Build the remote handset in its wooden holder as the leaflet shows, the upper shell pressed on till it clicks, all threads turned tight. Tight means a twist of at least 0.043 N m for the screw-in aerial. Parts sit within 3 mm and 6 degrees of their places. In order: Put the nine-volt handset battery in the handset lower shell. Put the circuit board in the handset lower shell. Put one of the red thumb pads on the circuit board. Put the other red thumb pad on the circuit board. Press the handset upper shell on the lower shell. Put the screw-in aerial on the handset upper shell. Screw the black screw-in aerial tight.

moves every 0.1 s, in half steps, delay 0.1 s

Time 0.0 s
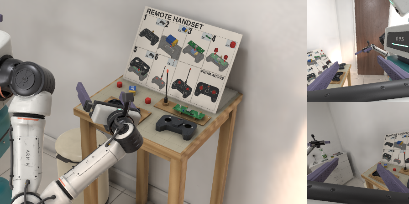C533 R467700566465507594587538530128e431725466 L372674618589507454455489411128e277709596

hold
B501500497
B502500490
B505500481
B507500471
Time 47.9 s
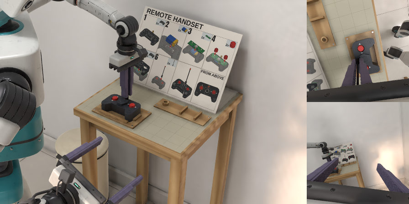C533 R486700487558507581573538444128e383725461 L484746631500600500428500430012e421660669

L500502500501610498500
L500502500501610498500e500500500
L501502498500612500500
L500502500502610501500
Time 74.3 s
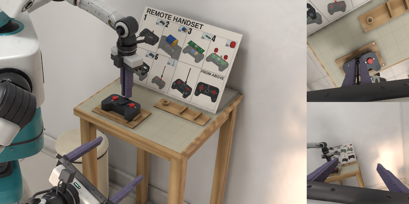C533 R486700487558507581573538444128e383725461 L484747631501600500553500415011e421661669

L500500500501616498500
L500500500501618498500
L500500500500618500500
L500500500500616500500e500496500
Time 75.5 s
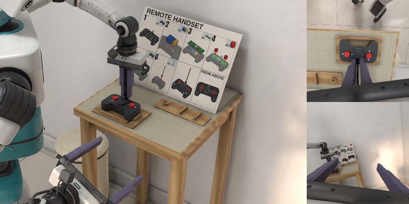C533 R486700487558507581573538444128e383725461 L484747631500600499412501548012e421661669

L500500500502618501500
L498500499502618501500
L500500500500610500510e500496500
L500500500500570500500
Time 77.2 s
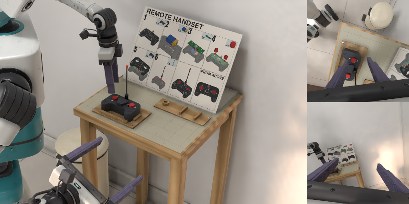C533 R486700487558507581573538444128e383725461 L471741639514599503513495599062e404660677

L498468583512498456500
L504470584512500456500
L507472581511500457500
L506476571513500463500
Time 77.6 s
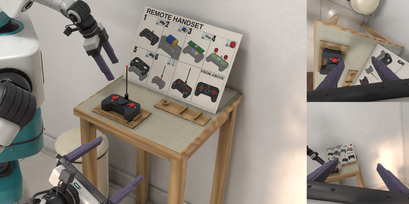C533 R486700487558507581573538444128e383725461 L471734657546588512508483598090e375663680

L504480555510500471500
L504486538508500481500
L502490526504500491500
L501496513
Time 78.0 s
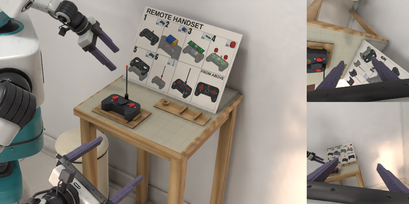C533 R486700487558507581573538444128e383725461 L472730668562577517505475597090e359666677

hold
hold
hold
hold
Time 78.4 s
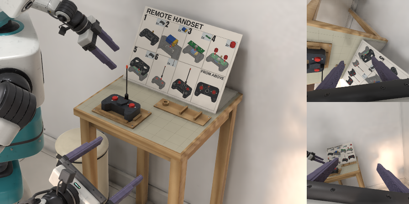C533 R486700487558507581573538444128e383725461 L472729669562577517504475597090e358666676

hold
hold
hold
hold
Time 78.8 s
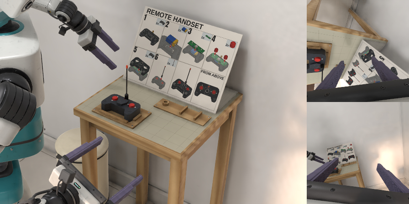C533 R486700487558507581573538444128e383725461 L472729669562577517504475597090e358666676

done
